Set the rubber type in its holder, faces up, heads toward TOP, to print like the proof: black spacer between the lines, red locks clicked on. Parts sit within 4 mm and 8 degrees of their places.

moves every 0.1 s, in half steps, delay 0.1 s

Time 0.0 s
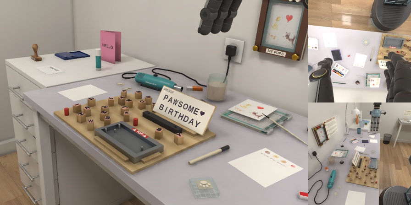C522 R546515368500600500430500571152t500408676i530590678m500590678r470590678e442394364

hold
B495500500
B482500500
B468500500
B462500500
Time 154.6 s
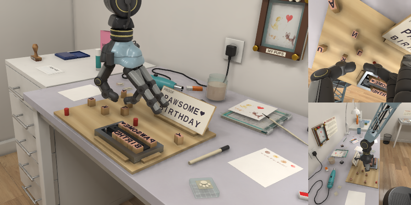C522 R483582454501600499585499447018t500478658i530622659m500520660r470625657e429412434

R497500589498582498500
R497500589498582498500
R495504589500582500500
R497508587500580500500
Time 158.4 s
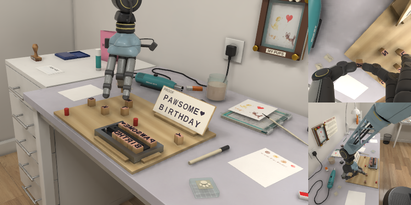C522 R482580488501600498495498400012t500481658i530617663m500516660r470615664e409425460

R500480429498434502500
R500496416498422502500
R501500413500416500500
R501498411500416500500
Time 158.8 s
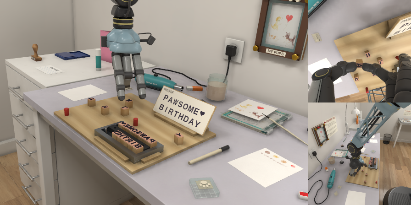C522 R482578471502600498549497413012t500481658i530613667m500516660r470612667e417415446

R499498410500416500500
R499500412498416500500i500501499r500499501
R501500413498418500500
R500500416500420502500
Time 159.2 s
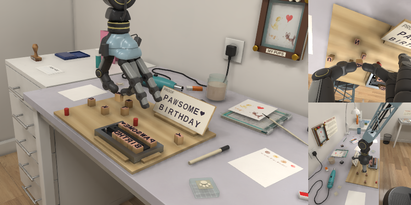C522 R481578452503600499591497459012t500481658i530613666m500516660r470611667e427408429

R500500418500424502500i500498501
R501500421498428500500
R500500425498430500500
R500500427500432502500
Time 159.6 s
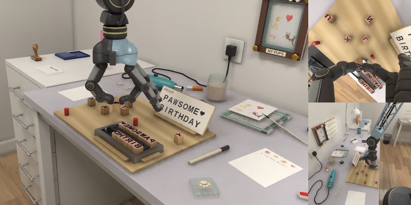C522 R481578434503600500599497514012t500481658i530611667m500516660r470611668e434404413

R502502427500434502500
R501504431500436502500
R499506441500444500500
R501506453500456500500
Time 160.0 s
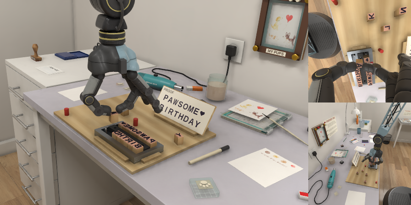C522 R481579420502600501581497558012t500481658i530611667m500516660r470611668e440402398

R499506475500476500500
R500504492
hold
hold
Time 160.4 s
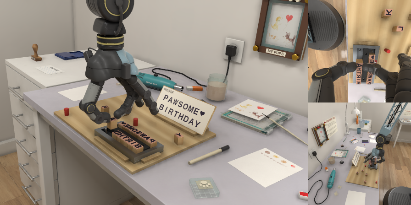C522 R481580416502600501575497566012t500481658i530611667m500516660r470611668e442402395

R500500500500500500500
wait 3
R500506500500498500500
R500510500500498498500
R500512500
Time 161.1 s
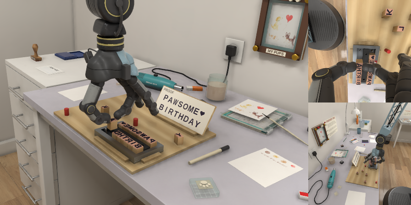C522 R481581416503600502574497567012t500481658i530611667m500516660r470611668e443403395

R498510500
R500510500
R500510500
R500508500
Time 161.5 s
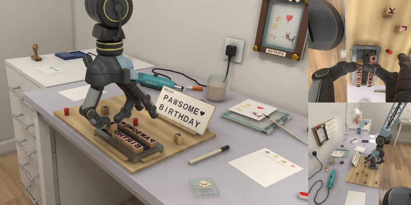C522 R481583416503600502574497567012t500481658i530611667m500516660r470611668e445405397

R500506500
R502504502
R504506503
R504508501
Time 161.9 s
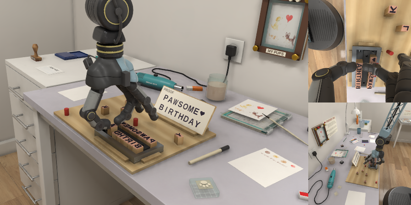C522 R481585417503600502574497567012t500481658i530611667m500516660r470611668e446406397

R502508498
R501510496
R501510496
R500508498
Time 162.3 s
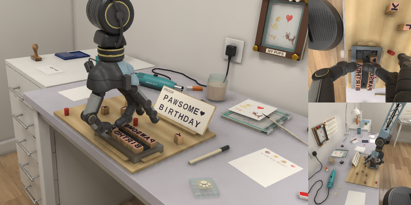C522 R482587416503600502574497567012t500481658i530611667m500516660r470611668e448407398

R500506500
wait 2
R498500500t500502499i500499500
Rt500501500m500498500
Rt500499500i500501500m500501500
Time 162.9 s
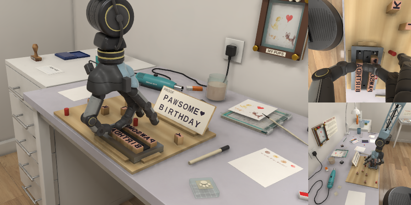C522 R482587416503600502574497567013t500480658i530610668m500516660r470611668e448408398

Ri500501500
hold
Rt500498500m500502500
Rt500499500
R502488500i500506496r500506496
R504474499500496500500i500510493r500510493
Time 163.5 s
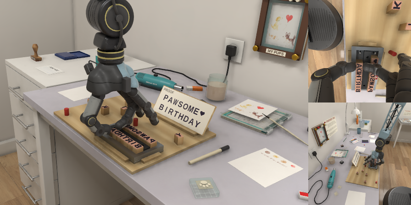C522 R482587416503600502574497567016t500479658i530613667m500518660r470612667e448407398

R520472500500480500500i500510492r500510492
R541482500500460502500i500507494r500507494
R565492500500440502500r500504496
R581496501500424502500i500503497
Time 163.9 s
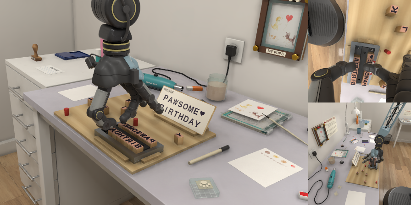C522 R488582416502600502558498581016t500479658i530622659m500519660r470620662e450406390

R587498503498416502500
R591500501498414500500
R589504501498414500500r500505496
R589506501498416500500
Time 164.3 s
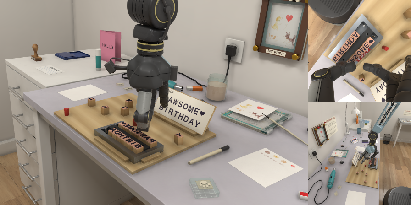C522 R507582416500600501498499600017t500479658i530624657m500519660r470620661e461415378

R575508502498430498500r500505496
R557510501500446498500r500502498
R533508500500468498500
R512506500500488498500r500501499
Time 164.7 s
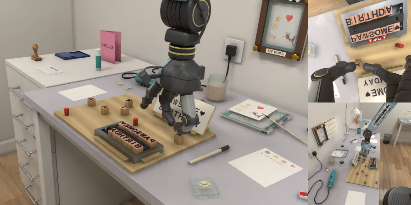C522 R522584416499600500452500587017t500479658i530624657m500519660r470624658e469422371

R502502502
hold
R500500498500500500500
hold
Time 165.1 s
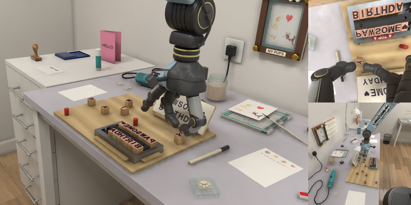C522 R523585417500600500449500586017t500479658i530624657m500519660r470623659e469422371

hold
hold
R500502500
R500506500
R500510502e506508499
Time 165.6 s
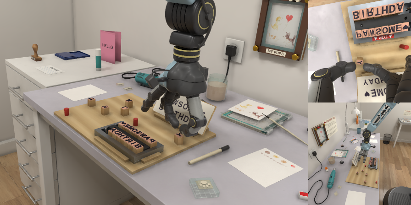C522 R523585416500600500449500586017t500479658i530624657m500519660r470623658e470423371

R500510502e506508499
R498508500e506506501
R498508500e506504503
R500510500e505506505
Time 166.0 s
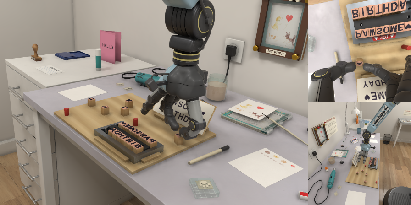C522 R522587417500600500449500586017t500479658i530624657m500519660r470623658e471424371

R500510500e506508503
R500508500e504506503
Re502502502
R500500500
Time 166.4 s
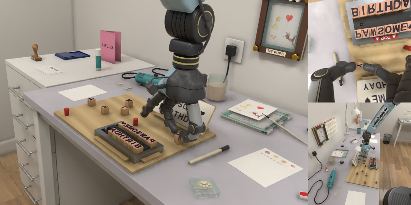C522 R522589417500600500449500586017t500479658i530624657m500519660r470623658e472425372

hold
Rt500501500m500499500
Rt500504500m500495500
Rt500505500
Rt500505500m500494500
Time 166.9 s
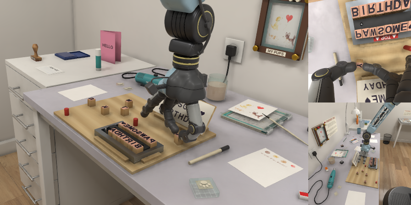C522 R522589417500600500449500586012t500481658i530624657m500516661r470623658e472425372

Rt500501499i500499501m500497498r500501499
Rt500501498i500495504m500496497r500498501
Ri500494505r500496503
R496488499498502500500i500493505m500497498r500497502
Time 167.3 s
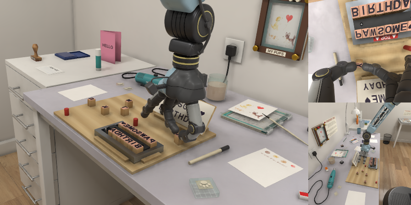C522 R522589416500600499449500586012t500480659i530620661m500516660r470616664e472425372

R492468500498506500500i500494505r500499500
R473452503500524500500
R449448502502546500500i500496503
R426462504502564500500i500495504
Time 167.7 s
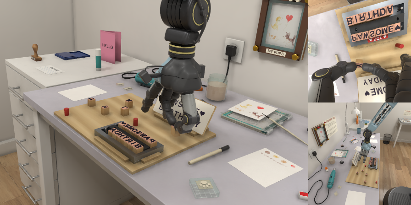C522 R516580417500600500466500594012t500480658i530615665m500516660r470611668e464417374

R413482506502576500500
R409498507502582500500
R407500506502584500500
R405502504502582502500
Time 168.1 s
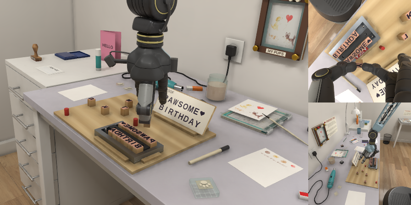C522 R497578418501600501526499597012t500480658i530611668m500516660r470611668e451407385

R407504504502580502500
R424506504500568500500
R440506503500552500500
R465506501500532500500
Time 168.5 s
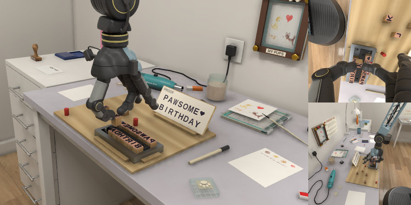C522 R480579419502600501570497571012t500480658i530611668m500516660r470611668e442402395

R486504499500512502500
R498502502500502502500
hold
hold
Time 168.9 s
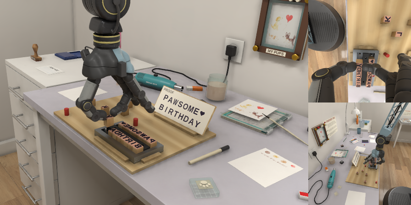C522 R479580419502600501574498567012t500480658i530611668m500516660r470611668e441402397

R500500500
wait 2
R500502500
R500506500
R498508502
R498510502
